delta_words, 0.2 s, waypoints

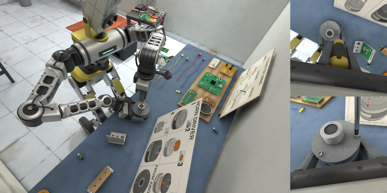R 48 732 494, 86 50 8, 9 1 -100, 92. L 46 546 458, 0 100 0, -27 0 -96, 33. Base. Camera 1538, 8 77 64, 99 -10 0

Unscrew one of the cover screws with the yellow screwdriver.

R right 1 down 1 tipaway 0 close 4 L left 1 down 2 near 1 tipaway 1 ccw 31 close 15 B500500500
